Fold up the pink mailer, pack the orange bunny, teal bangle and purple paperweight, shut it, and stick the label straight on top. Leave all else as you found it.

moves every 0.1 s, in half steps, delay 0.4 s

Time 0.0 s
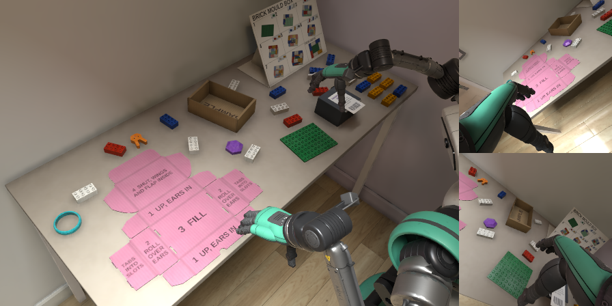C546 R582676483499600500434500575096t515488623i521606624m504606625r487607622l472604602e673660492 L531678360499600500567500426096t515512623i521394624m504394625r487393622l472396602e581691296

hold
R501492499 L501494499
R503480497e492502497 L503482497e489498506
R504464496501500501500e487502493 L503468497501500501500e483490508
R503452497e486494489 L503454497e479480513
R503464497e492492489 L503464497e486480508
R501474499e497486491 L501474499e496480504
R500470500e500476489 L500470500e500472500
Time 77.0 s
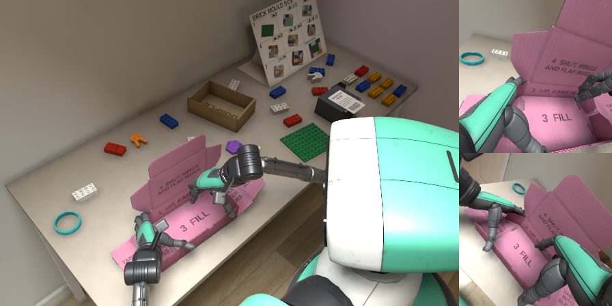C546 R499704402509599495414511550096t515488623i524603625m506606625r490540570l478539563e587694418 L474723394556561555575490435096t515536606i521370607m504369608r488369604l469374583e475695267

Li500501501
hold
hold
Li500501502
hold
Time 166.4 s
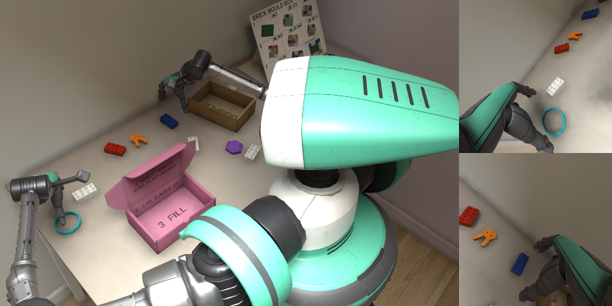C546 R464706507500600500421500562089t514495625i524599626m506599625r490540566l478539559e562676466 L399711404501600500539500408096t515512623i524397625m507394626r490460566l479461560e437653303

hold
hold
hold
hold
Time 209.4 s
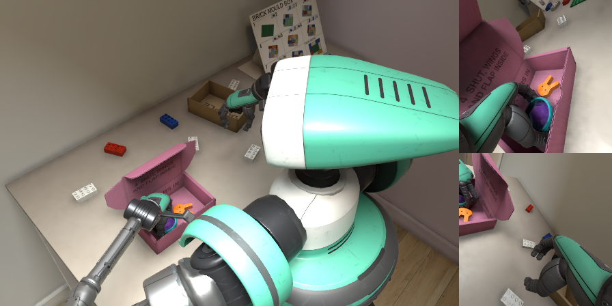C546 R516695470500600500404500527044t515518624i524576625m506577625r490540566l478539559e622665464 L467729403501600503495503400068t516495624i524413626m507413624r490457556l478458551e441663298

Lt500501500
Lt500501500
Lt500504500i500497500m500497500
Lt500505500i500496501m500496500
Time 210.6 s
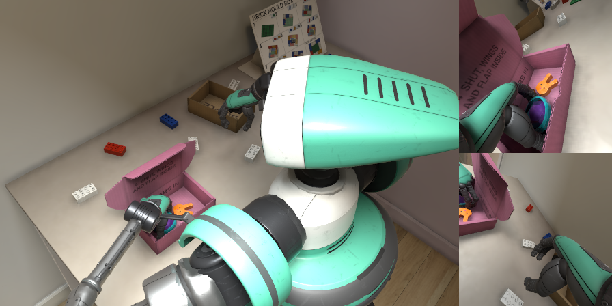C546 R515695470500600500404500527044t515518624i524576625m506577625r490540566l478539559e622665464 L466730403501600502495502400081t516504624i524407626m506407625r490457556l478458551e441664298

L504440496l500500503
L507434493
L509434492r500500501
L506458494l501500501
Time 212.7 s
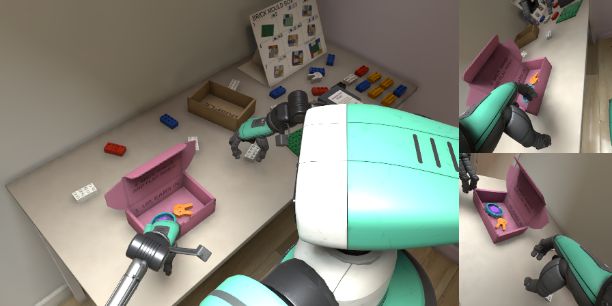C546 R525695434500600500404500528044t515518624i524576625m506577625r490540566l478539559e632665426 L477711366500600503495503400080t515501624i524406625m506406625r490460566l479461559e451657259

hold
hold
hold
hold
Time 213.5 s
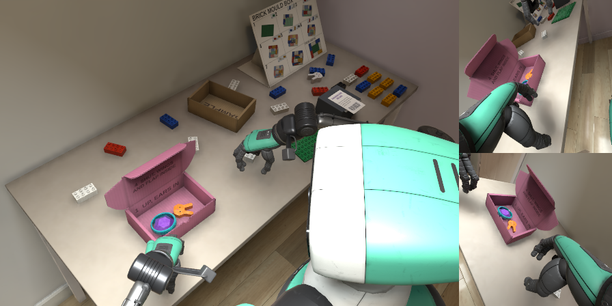C546 R527695428500600500404500528044t515518624i524576625m506577625r490540566l478539559e633665421 L479711360500600502495502400080t515501624i524406625m506406625r490460566l479461559e452657254

hold
Li499499500m500501500
Lt500503500i497496500m499514497
Lt500507500i494492500m498536483
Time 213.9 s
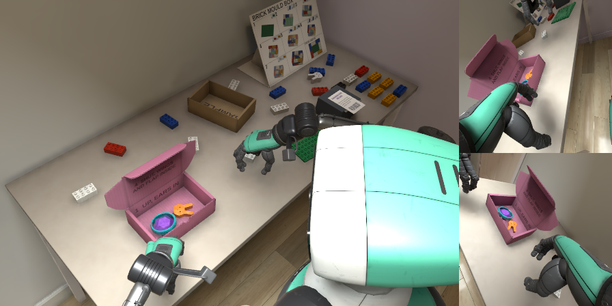C546 R527695428500600500404500528044t515518624i524576625m506577625r490540566l478539559e633665421 L479711360500600502495502400080t515501624i524406625m506406625r490460566l479461559e452657254

Lt500510499i493491499m499546461
Lt500508499i494493498m501535456
Lm501516467
Lm501504485
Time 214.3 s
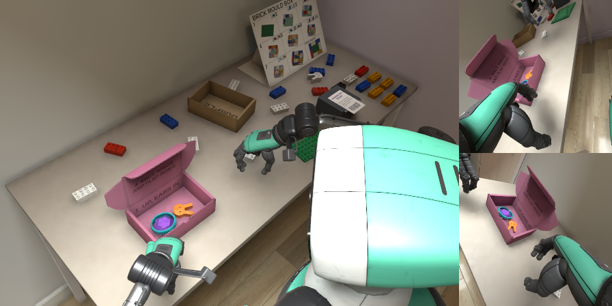C546 R527695428500600500404500528044t515518624i524576625m506577625r490540566l478539559e633665421 L479711360500600502495502400079t515503624i522403625m506414623r490460566l479461559e452657254

Lm500501495
hold
Rt500498501i500502501m500498500 Lm500500499
Rt500492502i498510502m499488495
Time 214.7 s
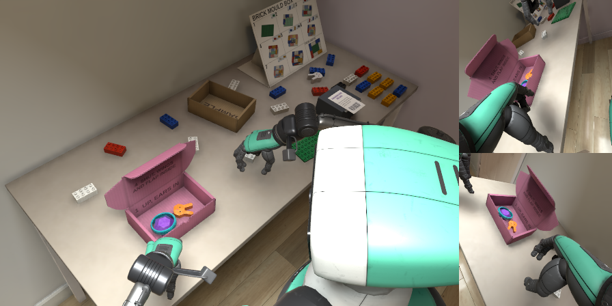C546 R527695428500600500404500528044t515518624i524576625m506577625r490540566l478539559e633665421 L479711360500600502495502400071t515512623i516396624m506456580r490460566l479461559e452657254

Rt500482501i496518501m499472476
Rt500478499i493523498m499472461
Rt500479497i496518497m498481460
Ri496510498m500493473
Rt500492498i496505498m501497490
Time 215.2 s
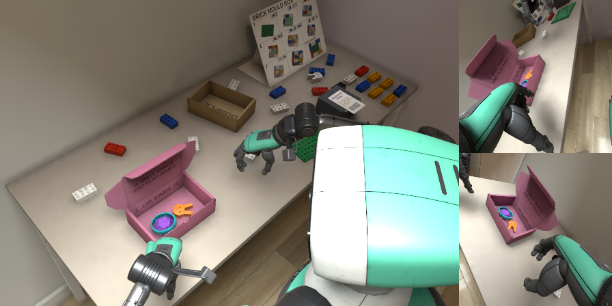C546 R527695428500600500404500528046t515515625i524579626m506573624r490540566l478539559e633665421 L479711360500600502495502400070t515512623i515397625m506456574r490460566l479461559e452657254

Ri497503499m501499494
Rt500498500
hold
hold
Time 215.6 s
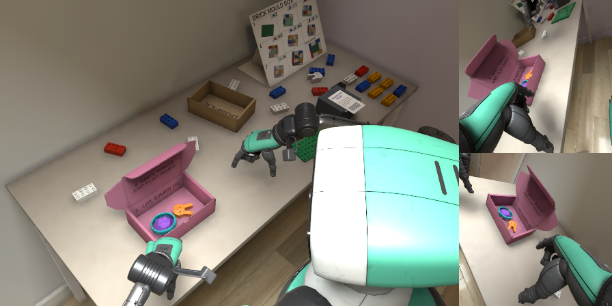C546 R527695428500600500404500528068t515491624i518603625m505545580r490540566l478539559e633665421 L479711360500600502495502400070t515512623i515397625m506456574r490460566l479461559e452657254

R489500511491506503500t500503501i500497501 L486476508500490492500t500498501i499500500
R476500521483512505500 L469452517499482482500t500496501i500505501m500500499
R471500525479514507500t500504501i500496501 L460442522500478477500t500498501i500502501m501500500
R473500527477514508500t500504501i500494501 L459448524500478477500t500494501i500504501m501500500
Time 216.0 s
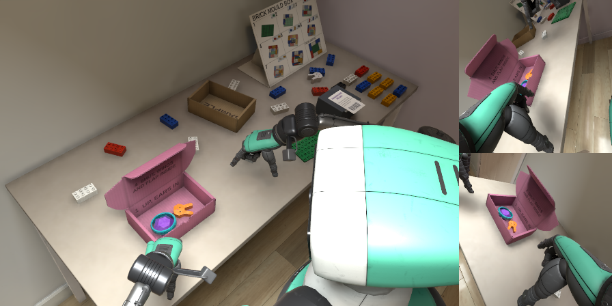C546 R527695428500600500404500528073t515487623i515606624m506544574r490540566l478539559e633665421 L479711360500600502495502400070t515512623i515397625m506456574r490460566l479461559e452657254

R473498527479516510500t500505501 L460452522502478476500t500495501i500503501m500501500
R473498527479516510500t500505501i500495501r500500499 L460456522503478477500t500491502i500508502m500500498r500500498l500500498
R473500524482514510500t500509502i500491502m500500498r500500498l501500499 L460462522504478479500t500497500i500503500m499500500r500500501l500501500
R473500524482514510500t500503500i500495500m501500500r500500499l501500500 L459468524504478479500t500497499i500500499r500500501
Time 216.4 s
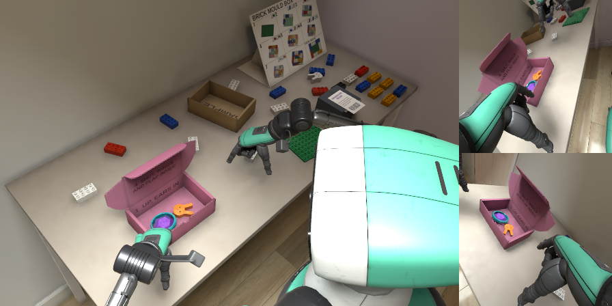C546 R523695431497599490406500534068t515490624i515603625m506544574r490540566l478539559e629669422 L474703363511599503506502400066t515509624i515400625m506456574r490460566l479461559e451655254

R474500525480516511500t500502499r500500501 L457474525506478477500t500500499i500498499r500500501l500500501
R473500527480516511500t500502499m500500501r500500501l500500501 L456480524507476479500t500498499i500501499
R473500524481514513500t500501499i500498499 L457486522507476479500t500496500i500503500
R473500524481514513500t500504500i500496500 L457490522509478480500t500495500i500506500
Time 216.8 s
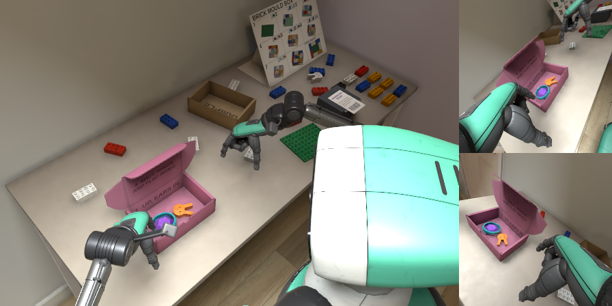C546 R516695436487596474411500545055t515498626i515593626m506544573r490540565l479539559e623675422 L465693368528596509525502403055t515501625i515406627m506457573r490460565l479461559e450654256

R474502525481516513500t500504500i500495500 L456496524510478479500t500495500i500504500
R474500525483516514500t500505500i500494500 L454502525512476480500t500495500i500506500
R474500522483516514500t500504500 L454506525512476480500t500495500i500503500
R474500522484514515500t500506500i500495500 L454506525512478480500t500495500i500505500
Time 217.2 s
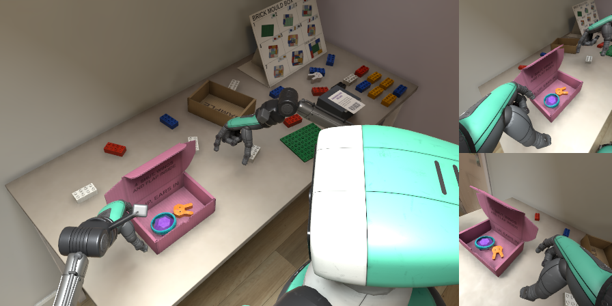C546 R510695441477590464416500554052t515500625i515592625m506544574r490540566l479539560e620678422 L457689373540590518539501408053t515499624i515406626m506457574r490460566l479461559e450655257

R473502524484514515500t500504500i500496500 L453510526513478482500t500496500e497504511
R474502525484516515500t500506500i500495500 L453514526514476483500t500496500i500506500e498508510
R474502522483516517500t500503500i500495500 L452516528514476483500t500496500i500503500
R474502522483516517500t500506500i500495500 L453522526514476483500i500506500
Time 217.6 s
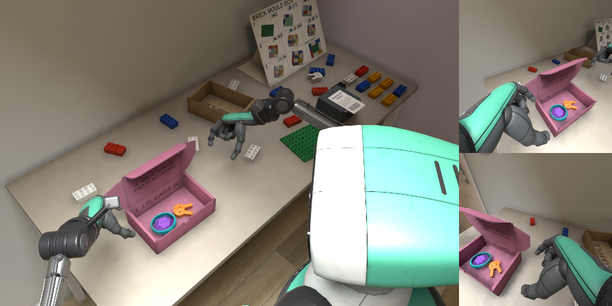C546 R504695446464582455422500563044t515505625i515585625m506544574r490540566l479539560e616681421 L448689379548582532554501416044t516494624i515412626m506457574r490460566l479461559e450657259

R474502522486516517500t500503500i500495500 L452526528516476485500t500497500
R476500521487514515500t500503500 L454528525514478486500t500497500i500505500
R484500513493508510500t500504500 L472518517510486490500t500497500i500504500
Rt500504500 L489506506t500496500
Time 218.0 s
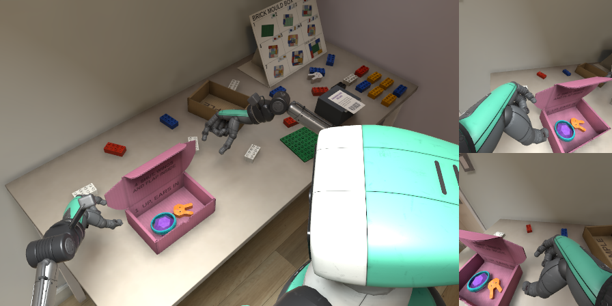C546 R497695451448569450430500572035t515511625i515579625m506544574r490540566l479539560e611686419 L436692386552569550569500427036t516488624i515418626m506457574r490460566l479461559e449660262

Rt500502500i500498500 Lt499500500i500501500
Rt500506499i500493499m500500499r500500499l500500499 Lt500496500i500506499r500500499
Rt500502500i500499500m501500500r500500499l501500500 Lt500499500i500501500r499500500
Rt500501500i500502500m500500501r500500501 Lt500496499i500504499r500500499
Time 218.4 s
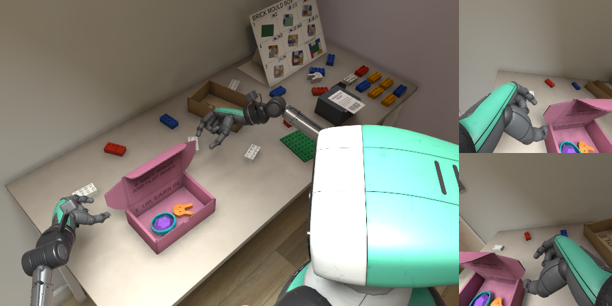C546 R493695455439560449436500577029t515516625i516575625m506544574r490540566l479539560e608689418 L429696391551560562577499436030t515485624i515423626m506457574r490460566l479461559e449664265

Rm500500501r500500501l500500501 Lt500499500i500498500r500500501
hold
hold
R490500496497502503500t500502500i500498500 L499502507t500498500i500502500
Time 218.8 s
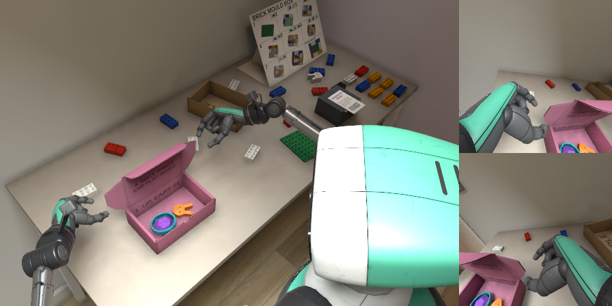C546 R493695455439561449436500577023t515520624i516572625m507543574r490540565l479539559e608689418 L429696390551560562577500437026t515482624i515426625m506457574r490460566l479461559e449664264

R480502491t500504500m500500499r500500499l501500499 L497506517503500500500t500497500i500503500r500500499
R476504487497500503500t500510499i500492499m500500497r500500498l501500498 L501508518504500499500t500491499i500509499m500500498r500500498l500500498
R476502484497500503500t500504500i500497500m499500500r500500499l501500500 L508506517t500496500i500503500m500500501r500500499l501500500
R476502479t500504500i500497500m500500501 L517502520501500499500t500496500i500504500m500500501
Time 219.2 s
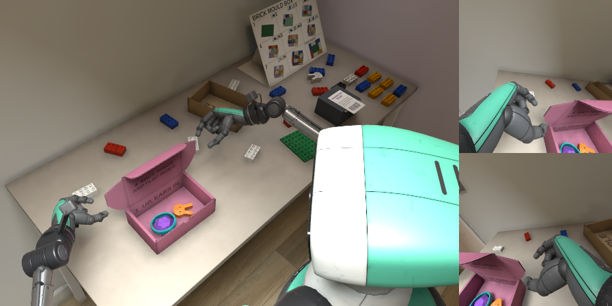C546 R493695455438560449436500577026t515519624i516575625m506543575r490540566l478539560e608689418 L429696391551560562577500437026t515481624i515425625m506457574r490460566l479461559e449664265

R476500476499500501500t500503501i500498501r500500501l500500501 L522500523i500501500m500500501r500500501l500500501
R473500473t500503500i499497500 L528500529501500499500t500493499i500507499m500500498r500500499l500500499
R473500473i500496500 L529500530t500497500i500503500m500499500r500500501l500500501
R483500483t500503499 L520500520t500497500i500503500m500500501
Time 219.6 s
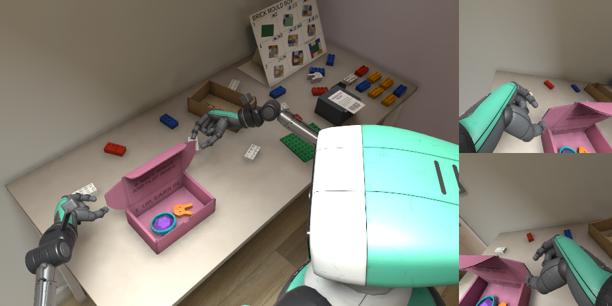C546 R487695452437558448437500577016t515526624i516570625m506543573r490540565l479539559e605691417 L430698395551558563577500437016t515475624i516431625m506457573r490460565l479461559e449666268

Rt500508498i501493498m500500498r500500499l500500499 Lt500498500i500502500m500500501r500500501l500500501
Rt499500500i499500500m499500500r500501500l501500500 Lt501490498i501509498m500500498r500500497l500500498
Rt500504499i500495499m500500499r500500499l500500499 L501498499t500498500i500503500m500499500r500500499l500500499
R500500500t500498501i499502501m500500501r500500501l500500501 Lt500499500
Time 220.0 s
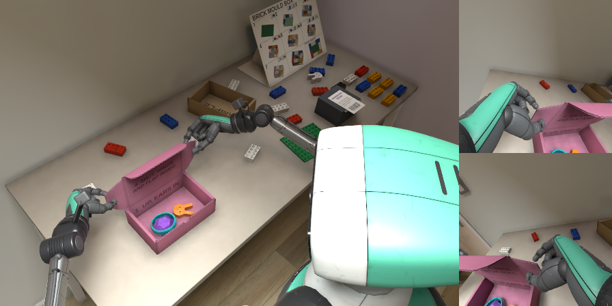C546 R483695447437557448437500577012t515528624i515568625m506543574r490540566l479539560e602692416 L435698400552558563577500436010t515471624i516435625m506457573r490460565l479461559e449667271

Lt500496499i500504499m500500499r500499499l500500499
Rt500505499i500496499m500500499r500500499l500500499 Lt499502501i499498501m500500501r500500501l500500501
Rt500500501i500499500m500500501r499500500l501500500 Lt500496499i500504499m500501500r500499500l501500500
Rt500502500i500498500r500500499 Lt499504501i499497501m500500502r500500502l501500501
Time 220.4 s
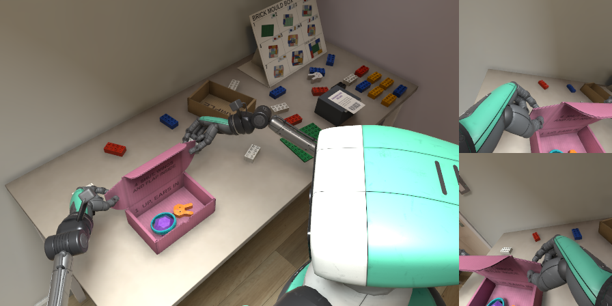C546 R482695446437557448437500577006t515532623i516563625m506543573r490540566l479539559e602692416 L436698401552558563577500436003t516466623i516439624m506456573r490460565l478461558e449667272

Rt501507498i501493498m500500499r500500498l500500499 Lm500500501r500500501
Rt500499500i500501500m500501500r500500501l500500501 Ll500500501
Rt500501501i500500501r500500501l500500501 Lt500499501i500501501
Rt499500501i499501502m500500501l500500501 Lt500496500i500504500
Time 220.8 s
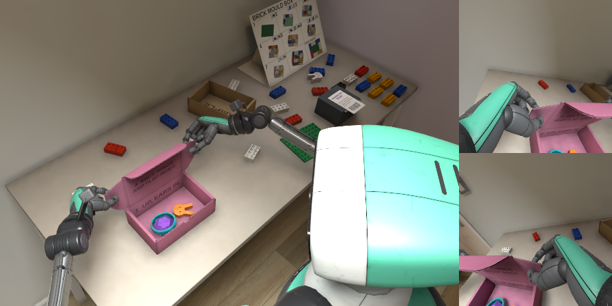C546 R482696446437557448437500577003t515534624i515562624m506543573r490540565l479539559e602692416 L436698401552558563577500436003t515466624i516439625m506456573r490460565l478461559e449667272

Rt500503501i500498501 Lt500495500
Rt500505500i501495500 Lt500495500i501506500
Rt500505500i501494500 Lt500496500
Rt500506500i501494500 Lt500496500i501505500
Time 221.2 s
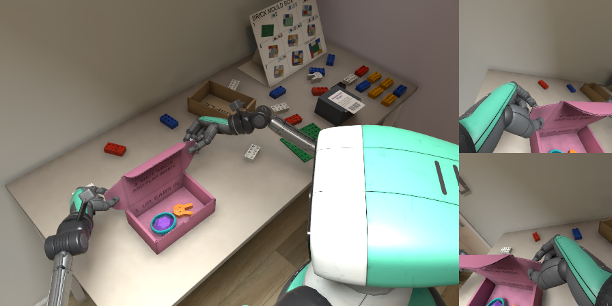C546 R482696446437557448437500577003t515535624i516561625m506544574r490540566l479539560e602692416 L436698401552558563577500436006t515468624i515438625m506456574r490460566l479461560e449667272

Rt500500499i500494500 Lt500496500i501506500
Rt500504499i500496499 L500500500t500496500i500503500
Rt501510496i502490496m500500498r500500498l501500498 Lt500497499i500505499
Rt502518493i503486493m500500497r500500497l501500497 Lt501490496i501510496m500500497r500500498l500500498
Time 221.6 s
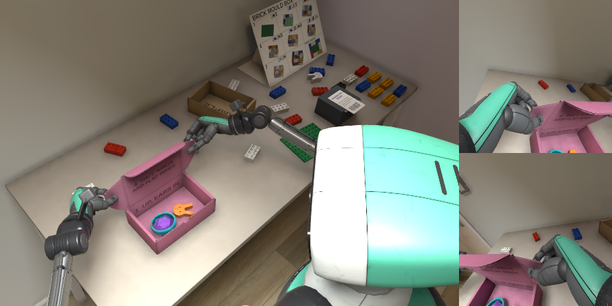C546 R482696446437557448437500577000t515539625i516557626m506543574r490540566l478539560e602692416 L436698401552558563577500436000t515462624i516444626m506456574r490460566l479461560e449667272

Rt502519493i503484493m500500497 Lt502484493i503517492r500500497
Rm500500497r500500497l501500497 Lt502483493m500500497l501500497
Rm500500497r500500497 Lt502482493i503517493m500500497r500500497l501499497
Rt501516494i502483493m500500497l501500497 Lm500500497r500500497
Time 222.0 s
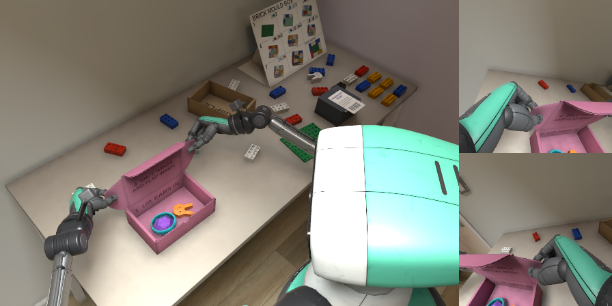C546 R482696446437557448437500577000t515540625i516554626m506543574r490540566l479539560e602692416 L435698401552558563577500436000t515461625i516446626m506456574r490460566l479461560e449667272

Rm500500497r500500497 Lm500500497l501500498
Lt501484494i501518492m500500497r500500497l500500498
Rm500500497r500501497l500500498
Lm500500497r500500497l500500498
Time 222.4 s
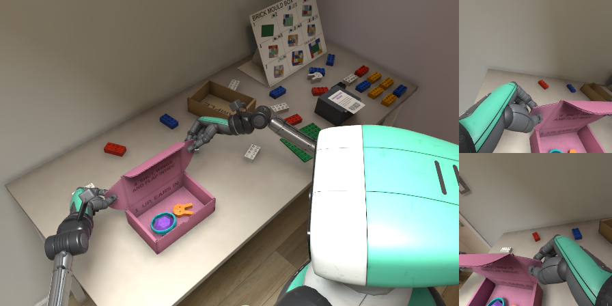C546 R482696446437557448437500577000t515542624i517554626m506544569r490540562l479539556e602692416 L436698401552558563577500436000t515459624i518447626m506456570r490460562l479460556e449667272

R501500499500504500500 L501500499500498500500
R503500497500516500500m500501497r499501498l500501499 L503502497500484500500m500500497r500499498l500499498
R504500496500528500500 L504502496500472500500
R507500493500534500500 L507502493500466500500
R506500492500536500500 L509502494500464500500m500499499r499499499l500499499e510524490
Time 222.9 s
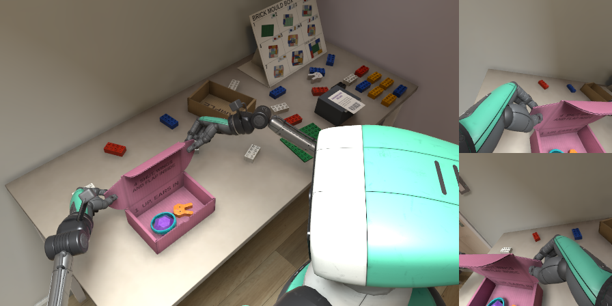C546 R482696446437557448437500578000t515542624i516554625m507544565r490540558l479539553e602692416 L436698401552558563577500436000t515460624i517448626m506456566r490460559l479460553e449667272

R507500490500536500500t503516494r500502499l500501499 L509502494500464500500
R507500490500536500500 L510502493500464500500
R507500487500536500500 L513502493500462500500r500498499
R506500483500536500500 L516502493500462500500
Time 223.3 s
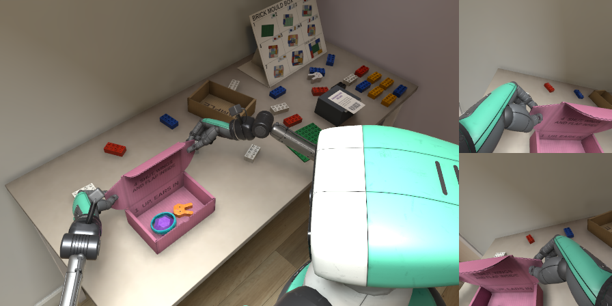C546 R482696445429557459451500587000t515542624i516554625m507545563r490541557l479540552e605694414 L436698400541557571586500449000t515460624i517448626m506456564r491459557l478459552e450668270

R507500476500536500500e478530457 L524502493500464500500
R505502468500536500500e474530456 L533504496500464500500
R498502460500536500500e462530453 L540504500500464500500
R491502456500536500500e450528451 L544504508500466500500
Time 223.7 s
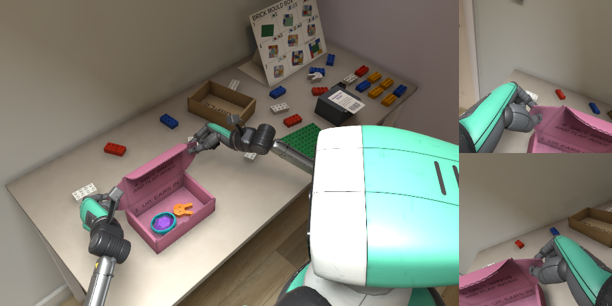C546 R483696444421557479475501597000t514542624i516554626m507545563r490543556l478541551e604701406 L438698399522557579596500473000t514460624i517447626m506455563r490458556l478458551e452675270

R476502453499534499500t505512495l500501500 L548504520500466500500t505487495
R467502452499532499500 L548506529499468499500
R473502467500520500500 L534506526499480499500
R482504481500504500500t500513495
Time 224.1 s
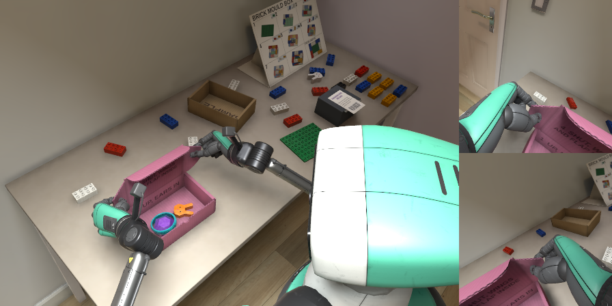C546 R485696439418557501502500600000t513545623i516556626m507545563r490543556l478541551e599708397 L442698398500557582600501500000t514457623i517445626m506455563r490457556l478458551e456683275

Lt499486494
hold
R487504487 L511506509
R487504479497498500500t499512495i504478491e496498501 L520508509499510499500
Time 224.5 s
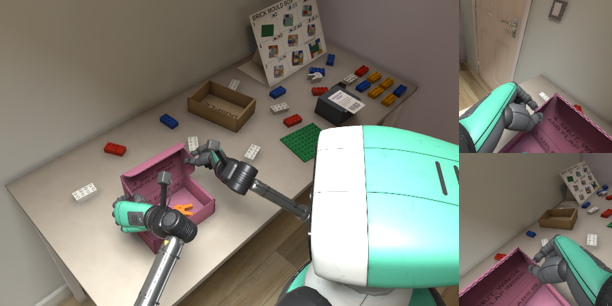C546 R482695433420557521526500597000t517544624i516558627m507545563r490543556l478542551e587711388 L449698401481557580597501523000t518458624i516444626m506455563r490457556l478458551e461691289

R489506469497502500500e496498501 L528510506500512497500
R496512465t498511496e506502497 L531518497500512497500
R502520465 L533528490t498487495i504524491
R506528466 L534534489499506496500
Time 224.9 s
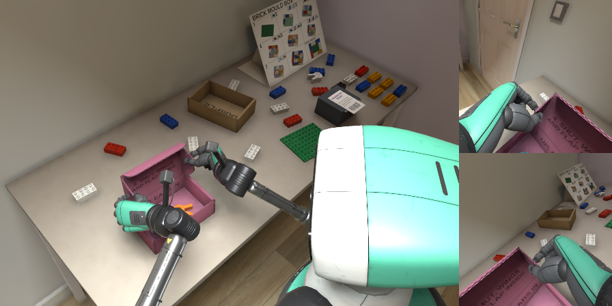C546 R482696433421557522527500596000t517544624i515559627m507545563r490543556l478542551e587712388 L449698401480557580597501524000t517459624i516444626m506455563r490457556l478458551e461691289

R505532468 L533540490499502496500
R502538470497490500500 L528544492499498496500t501484494
R500542475497486500500t503515494 L527548493497492494500e516518504
R502546479497482500500 L521550493499484496500
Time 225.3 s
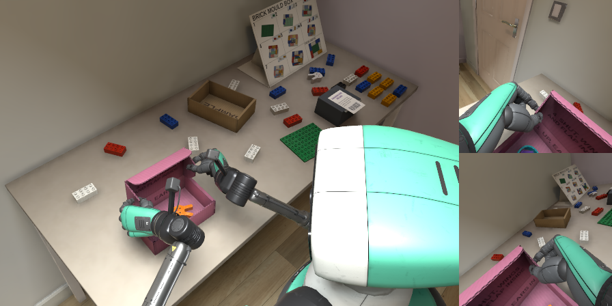C546 R485697428421557525530500595000t515544624i515561627m507545563r490543556l478542551e588712387 L453699398481556581598502521000t516459624i517441627m506455563r490457556l478458551e462691286

R500548483496480501500 L517548495500476497500
R500548489496478501500 L511544494501470496500e545538529
R500544494497476503500 L507538496501470496500e552540527
R499532496496482501500 L503528497500482497500i502521491e537526517
